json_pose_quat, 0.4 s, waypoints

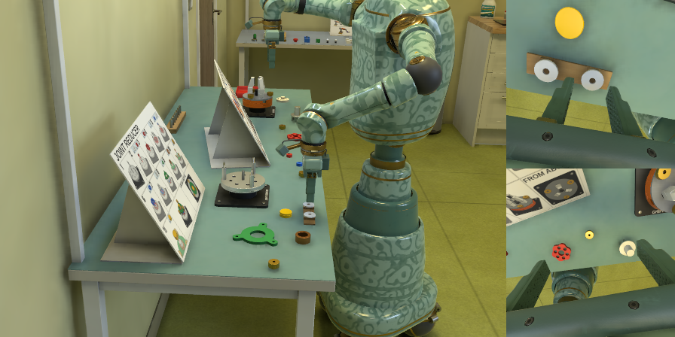R 398 -241 1079, 0 -1 -100, -9 -100 1, 110. L 390 482 869, 0 -1 -100, -17 -99 1, 42. Base. Camera 727 1929 1538, -11 -92 -37, -99 12 2
{"right": {"position": [0.398, -0.241, 1.079], "rotation": [0.005, 0.999, -0.044, -0.002], "gripper": 0.110}, "left": {"position": [0.390, 0.482, 0.869], "rotation": [0.003, 0.996, -0.084, 0.003], "gripper": 0.042}, "base": [0.000, 0.000, 0.000]}

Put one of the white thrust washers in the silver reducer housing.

{"left": {"position": [0.391, 0.479, 0.846], "rotation": [0.003, 0.997, -0.083, 0.003]}}
